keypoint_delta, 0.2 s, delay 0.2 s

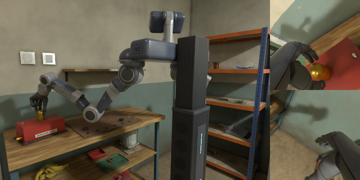R 532 284 1443, 0 100 0, -67 0 74, 96, tips 15 -12 123, 21 106 124, 4 106 125, -13 107 122, -28 104 102. L -564 253 919, -9 99 -4, 80 5 -60, 51, tips 15 -13 125, 24 -78 125, 6 -80 126, -10 -43 59, -22 -40 53. Base. Camera 398, 0 13 99, 100 0 0

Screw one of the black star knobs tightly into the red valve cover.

R500500500 L543452508506500496502501506t500501500i500497500m500498500r500502506l500500504 B500500500
